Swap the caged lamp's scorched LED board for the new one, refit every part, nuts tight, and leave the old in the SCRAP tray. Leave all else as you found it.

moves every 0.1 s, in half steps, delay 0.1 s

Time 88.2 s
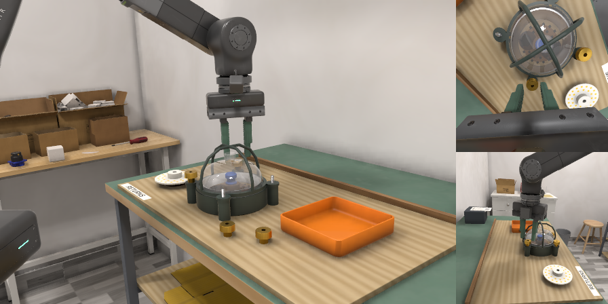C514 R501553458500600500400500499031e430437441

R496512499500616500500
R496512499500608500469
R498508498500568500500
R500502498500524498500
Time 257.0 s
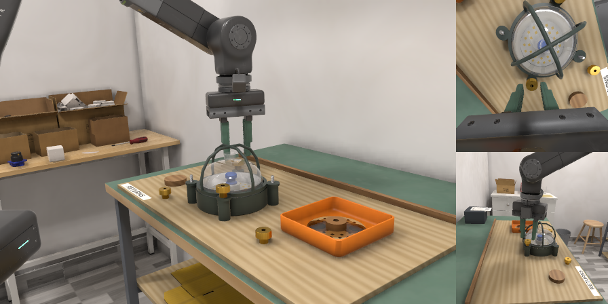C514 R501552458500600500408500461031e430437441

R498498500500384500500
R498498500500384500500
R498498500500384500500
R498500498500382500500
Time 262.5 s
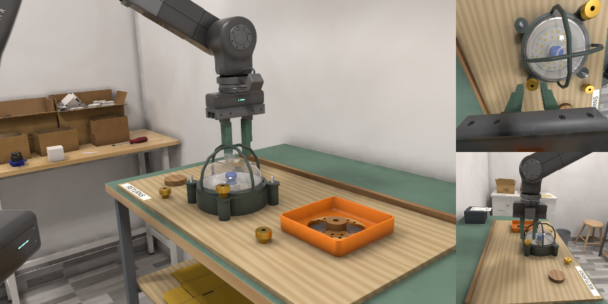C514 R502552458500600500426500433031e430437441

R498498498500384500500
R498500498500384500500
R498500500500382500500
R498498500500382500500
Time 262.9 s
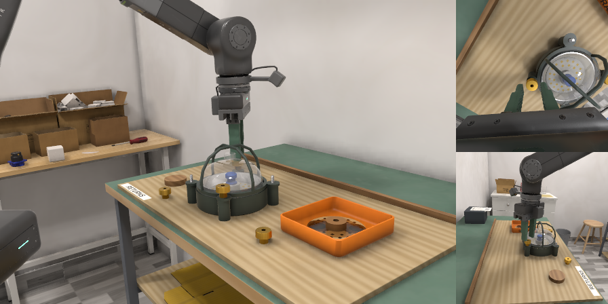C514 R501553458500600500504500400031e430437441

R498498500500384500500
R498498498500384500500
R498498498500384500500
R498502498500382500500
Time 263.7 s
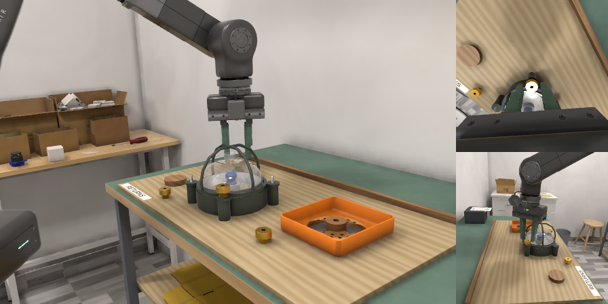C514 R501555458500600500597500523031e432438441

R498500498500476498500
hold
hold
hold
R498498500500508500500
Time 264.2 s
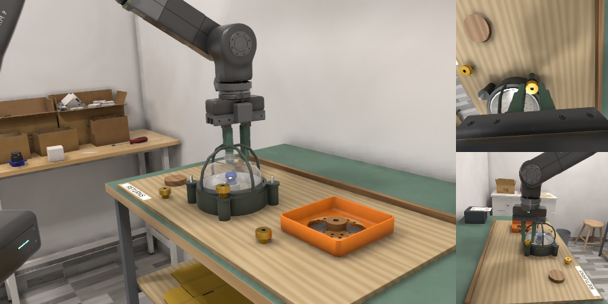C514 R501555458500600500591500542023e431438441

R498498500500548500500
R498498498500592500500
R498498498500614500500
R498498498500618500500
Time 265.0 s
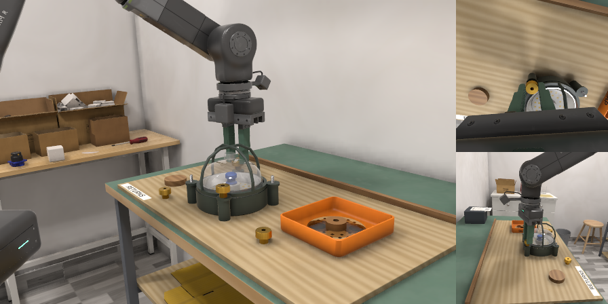C514 R501555458500600500561500421023e432438441

R498498500500616500500
R498498498500616500500
R498498500500618500500
R498498500500618500500
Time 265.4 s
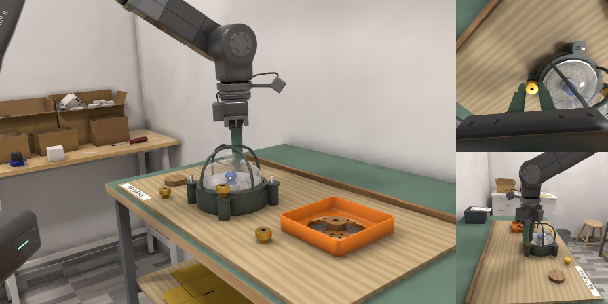C514 R501555458500600500489500401023e432438441

R498498500500618500500
R498498500500618500500
R498498500500616500500
R498498500500616500500
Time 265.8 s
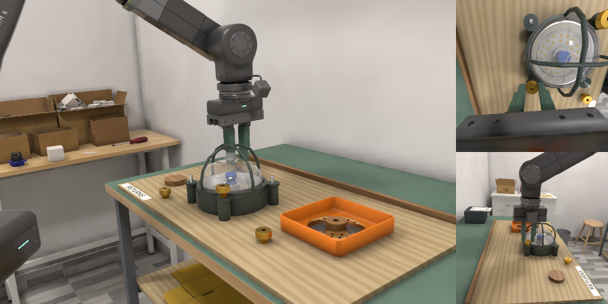C514 R501555458500600500410500456023e432438441

R498498500500618500500
R498498500500618500500
R498498500500616500500
R498498500500608500510
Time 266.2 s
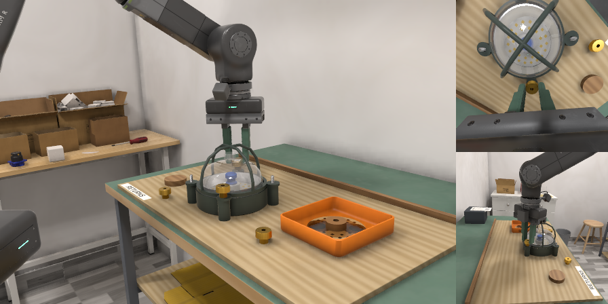C514 R501556458500600500405500531023e432438441

R498498500500568500508
R498498500500524500500
hold
hold
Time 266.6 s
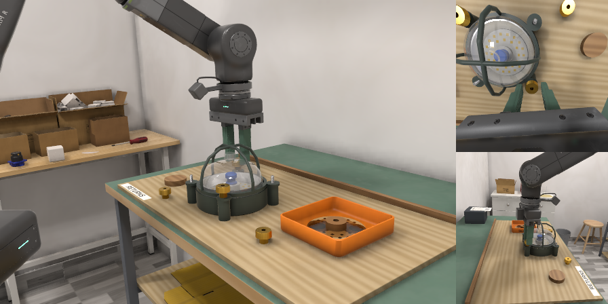C514 R501555458500600500433500574033e432438441

hold
hold
hold
R498492498500452500500
R498484498500402500500
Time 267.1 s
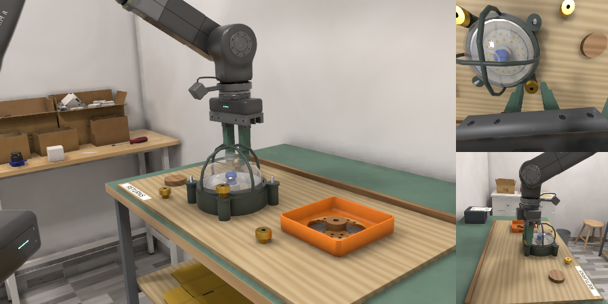C514 R501556458500600500433500574031e432438441

R498482498500384498500
R498488500500384500500
R498492500500384500500
R498496498500384500500
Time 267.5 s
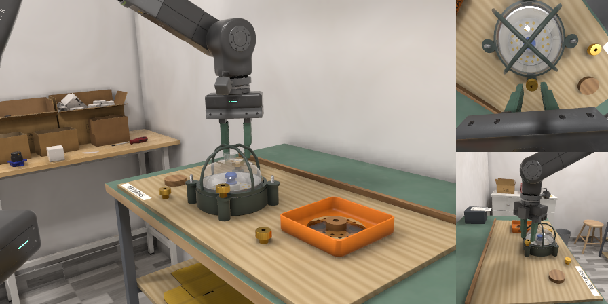C514 R501553458500600500400500493031e430437441

R496498497500384500500
R498498498500382500500
R498498500500382500500
R498498498500384500500
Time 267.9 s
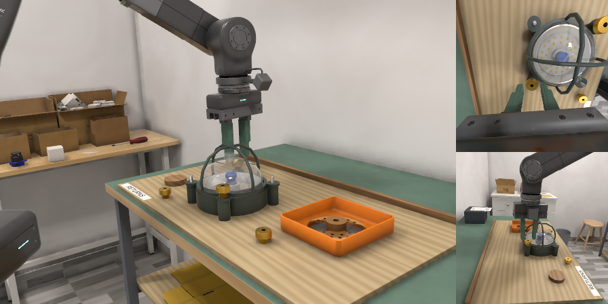C514 R501553458500600500434500425031e430437441

R498500498500384500500
R498498498500384500500
R498498500500384500500
R496498499500382500500
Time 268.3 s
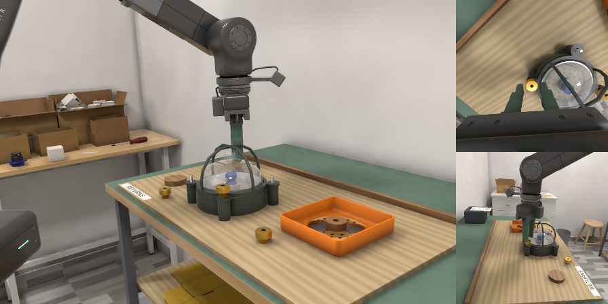C514 R501553458500600500526500403031e430437441

R498498500500382500500
R498498498500384500500
R498502498500384500500
R498508498500384500500
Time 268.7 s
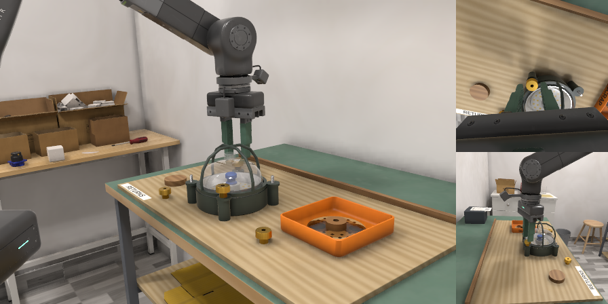C514 R501553458500600500586500449031e430437441

R498512500500382500500
R496512499500390498469
R496508499500432498500
R498502498
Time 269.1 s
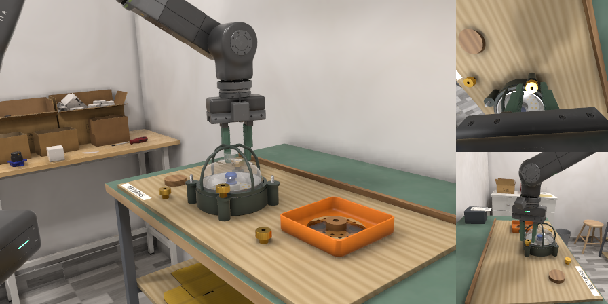C514 R501555458500600500592500538031e431438441

hold
R498498498500500500500
hold
R498498498500508500500
R498498498500550500500
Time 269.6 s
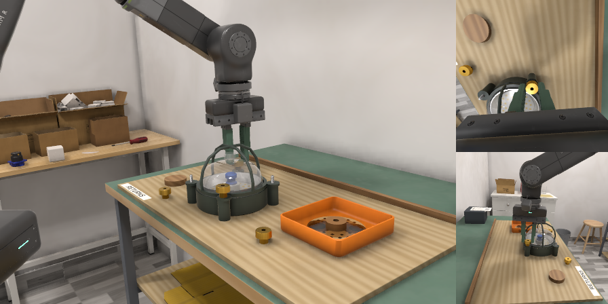C514 R501556458500600500591500542023e431438441

R498498498500594500500
R498500498500612500500
R498500498500616500500
R498500498500616500500
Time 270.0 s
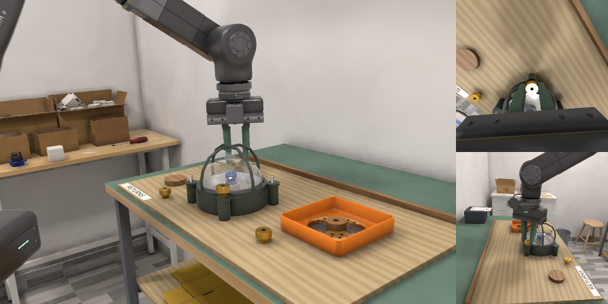C514 R501556458500600500599500486023e432438441

R498500498500616500500
R498500498500618500500
R498498498500618500500
R496500497500616500500
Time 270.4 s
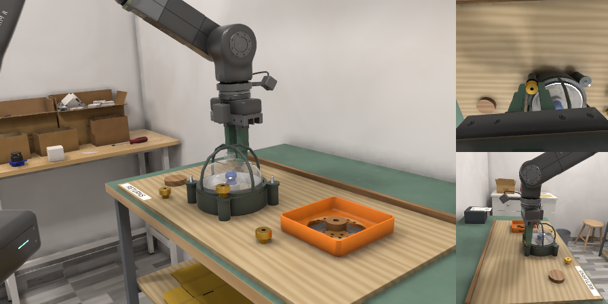C514 R501556458500600500542500409023e432438442

R498500498500616500500
R498500498500618500500
R498500500500618498500
R498500500500618498500
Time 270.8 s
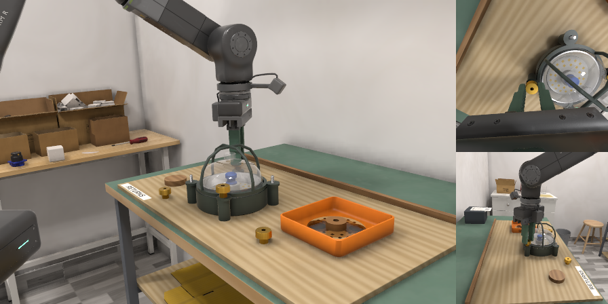C514 R501556458500600500457500410023e432438442

R498498500500618500500
R498498500502616500500
R498500500500616498500
R498500500500618498500
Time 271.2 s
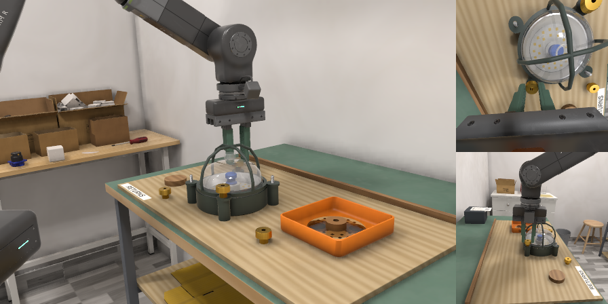C514 R501556458500600500403500476023e432438442

R498500500500618498500
R498498500502616498500
R498498500500608498510
R498498498500568500508
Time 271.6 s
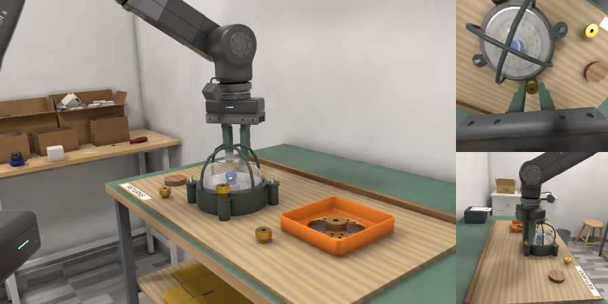C514 R501556458500600500420500559023e432438441

R498498500500524500500
hold
hold
hold
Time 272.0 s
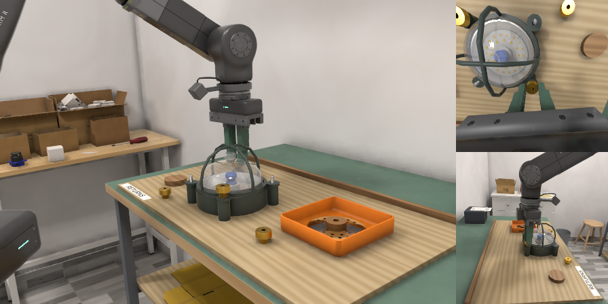C514 R501556458500600500433500574023e432438442

hold
hold
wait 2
R498492498500452500500
R498484498500402500500
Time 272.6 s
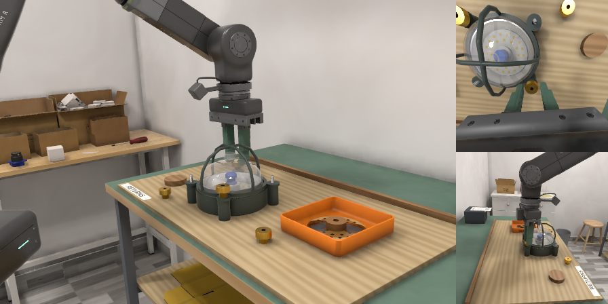C514 R501556458500600500430500571031e431438441

R498484498500384500500
R498488498500384500500
R498492498502384500500
R498496498502384500500
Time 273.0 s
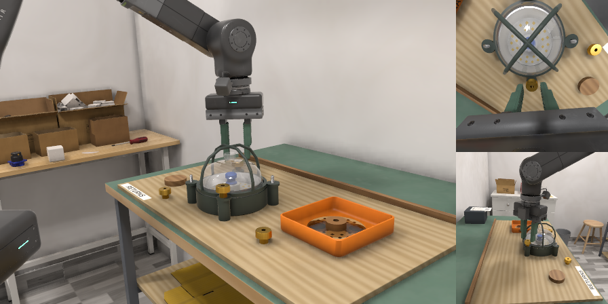C514 R501553458500600500400500493031e430437441

R498498500500384500500
R498498500500382500500
R498498500500382500500
R498498498500384500500
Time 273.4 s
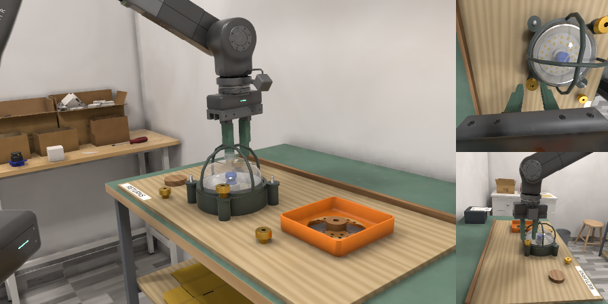C514 R501553458500600500434500425031e430437441

R498498498500384500500
R498498498500384500500
R498500500500384500500
R498500500500382500500
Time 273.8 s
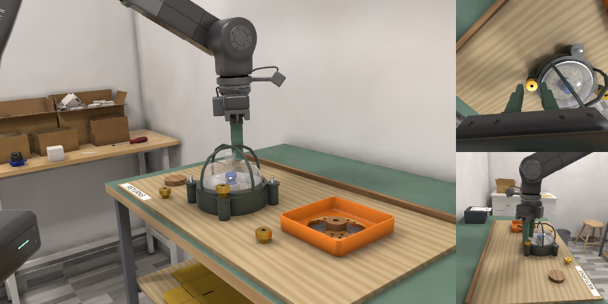C514 R501553458500600500526500403031e430437441

R498498498500382500500
R496498497500384500500
R498502498500384498500
R498506500500384498500
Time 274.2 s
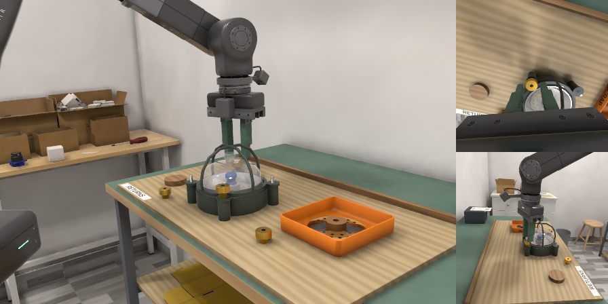C514 R501553458500600500586500449031e430437441

R498512500500384500500
R498514500500390500469
R498508498500432500500
R496502497500476500500
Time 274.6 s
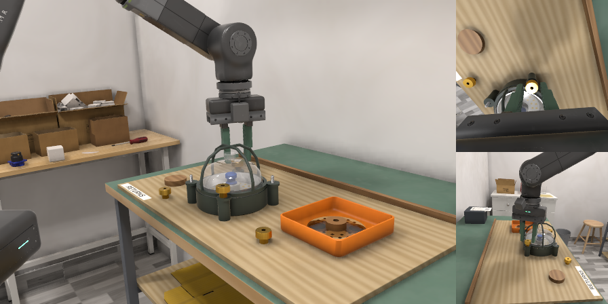C514 R501555458500600500595500532031e432438441

R498498498
hold
hold
R498498498500508500500
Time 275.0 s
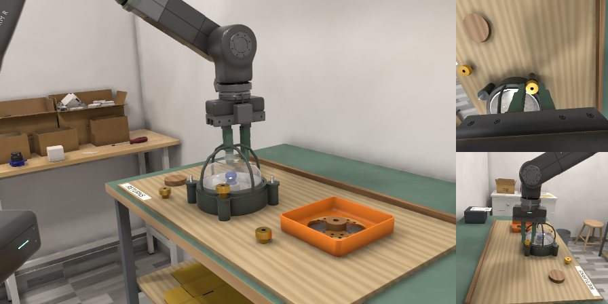C514 R501556458500600500591500542023e432438441

R498498498500550500500
R498498500500594500500
R498498500500612500500
R498498500500616500500
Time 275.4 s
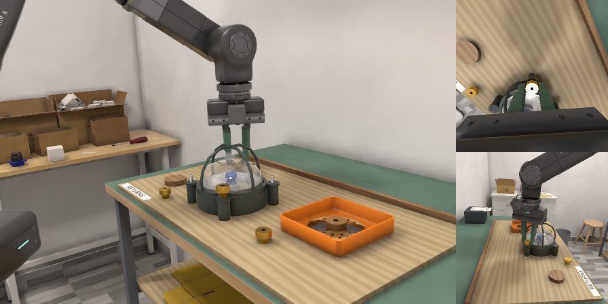C514 R501556458500600500600500496023e432438441

R498498498500616500500
R498498498500616500500
R498498498500618500500
R498498498500618500500
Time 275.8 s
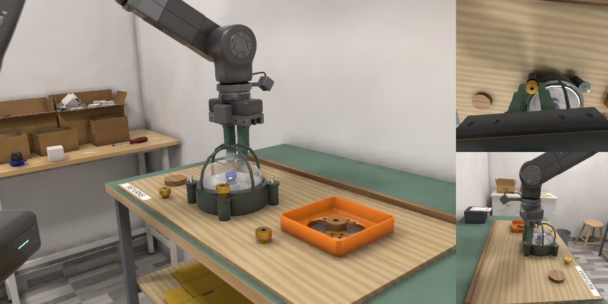C514 R501556458500600500552500414023e432438441

R498498498500616500500
R498498498500618500500
R498498498500618498500
R498498498500616498500
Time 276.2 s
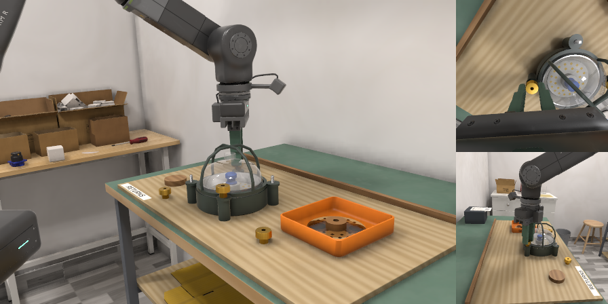C514 R501556458500600500467500406023e432438442

R498498498500618500500
R498498498500618500500
R498498498500616500500
R498498498500616500500
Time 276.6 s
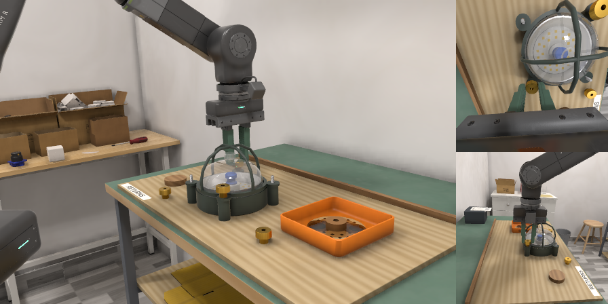C514 R501556458500600500406500466023e432438442

R498498498500618500500
R498498498500618500500
R498498498500618500500
R498498498500610500500
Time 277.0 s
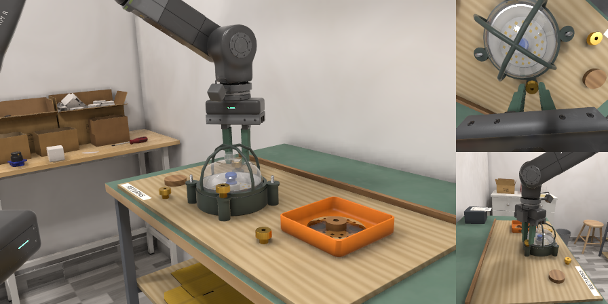C514 R501556458500600500414500550024e432438441

R498498498500570498500
R498498498500526498500
hold
R498498498500502500500
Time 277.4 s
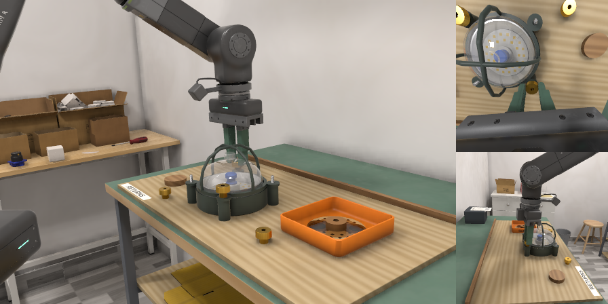C514 R501556458500600500433500574023e432438441

R498498498500502500510
R498498498500502500508
hold
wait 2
R498498500
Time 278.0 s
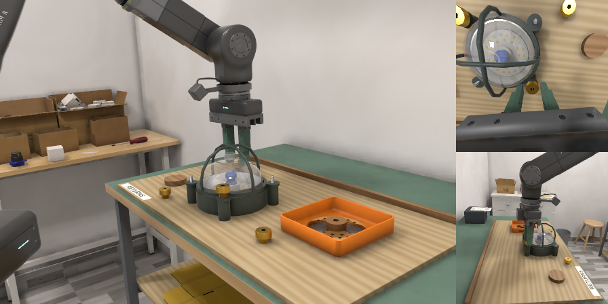C514 R501556458500600500433500575031e432438441

R498496500500500500500
R498478500500498500500
R498456498500488500505
R499434496500454500500
R498422489500418500500
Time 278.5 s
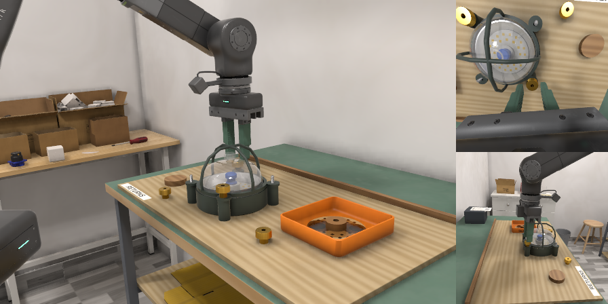C514 R501550458500600500427500569031e428435440

R500426476500400500500
R503438460500392500500
R507456442500390500500
R508472426500390500500
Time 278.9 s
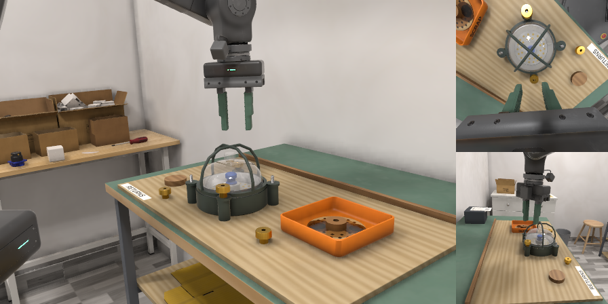C514 R502535451500600500400500499036e423430433

R508490414500390500500
R511504408500390500500
R511516408500390500500
R508528410498388500500
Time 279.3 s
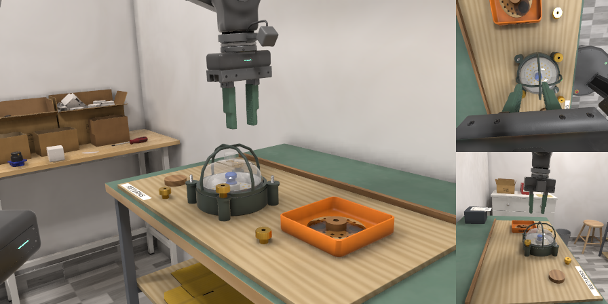C514 R504533435500600500426501433036e424430428

R508540414498388500500
R509550420498390500500
R508558424500390500500
R508562426500390500500
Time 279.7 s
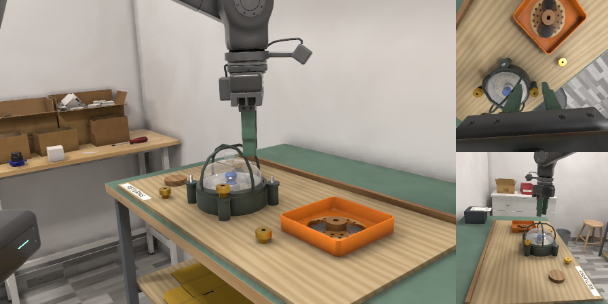C514 R507544414500600500510500401036e432434419

R508564426498390500500
R507562430498394498500
R504548446500416498500
R503530464500444500500
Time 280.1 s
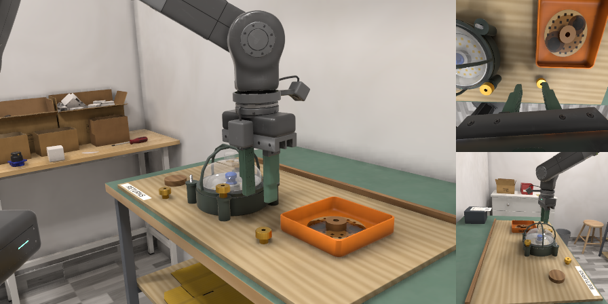C514 R509556401500600500573500431036e439438414

R501514482498472500500
R499504494
hold
R498498500500500500500
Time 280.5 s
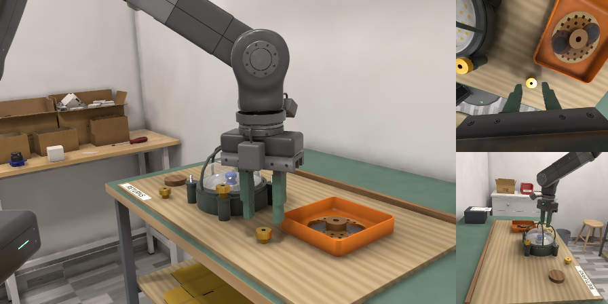C514 R509561395500600500588500453036e442441412

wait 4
R498498502
hold
hold
hold
R498510502
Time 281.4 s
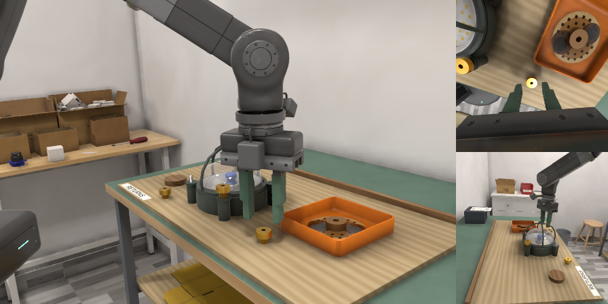C514 R509561396500600500588500453036e442441412

R498522502
R498526502
R500522500
R498512500
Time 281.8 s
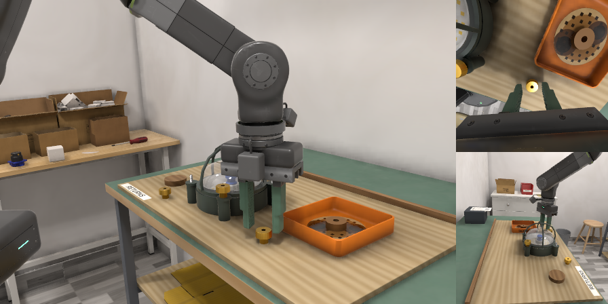C514 R509565396500600500588500453036e444442412

hold
hold
R500498500500500498464
hold
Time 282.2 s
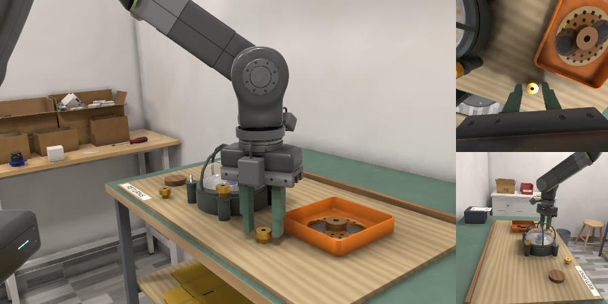C514 R509566396500600500588500453036e445443412

R498498500500500500500
hold
hold
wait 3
R501474508500484500500
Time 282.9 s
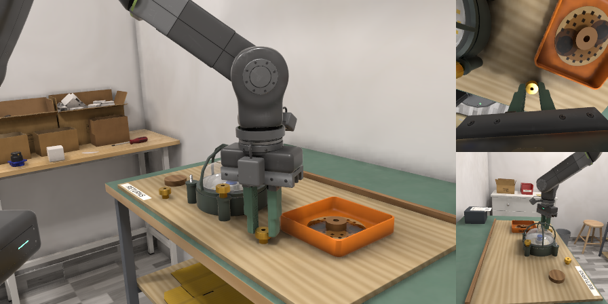C514 R509566396500600500588500453023e445443412

R503448517500464500500
R502430531500434500500
R506424546500408500500
R511428563500398500500
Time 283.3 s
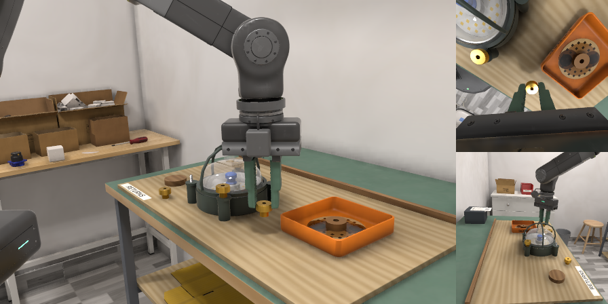C514 R511553402500600500600500498023e438438415

R514440576500394500500
R516460588500394500500
R515480594500394500500
R516496590500394500500
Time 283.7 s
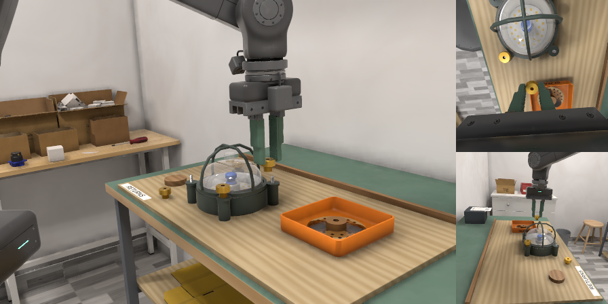C514 R514544421500600500571500571023e435436424

R514506580500400500500
R509518559502420500500
R505526538502446500500
R503518517500472498500
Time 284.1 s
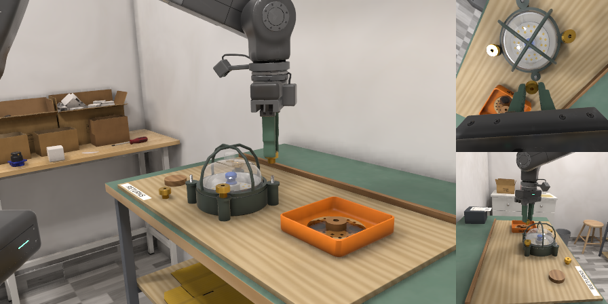C514 R517547434500600500518500598023e438440430

hold
hold
hold
hold
R498500500
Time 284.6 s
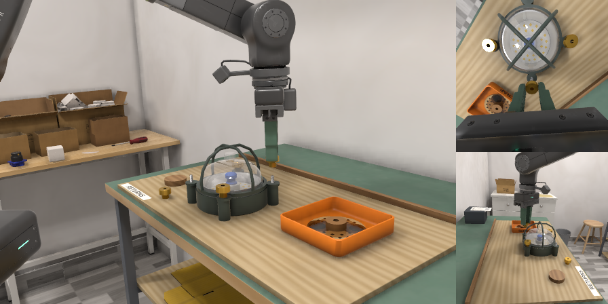C514 R517548435501600500514500599023e438440431

hold
R498500498
hold
hold
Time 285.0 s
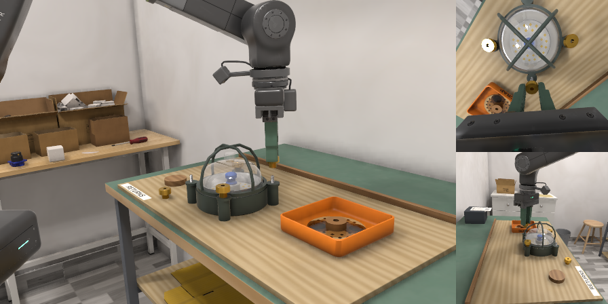C514 R517548435501600500514500599023e439440431

hold
R496510499
R496522501
R496524501
R498516500502500500500
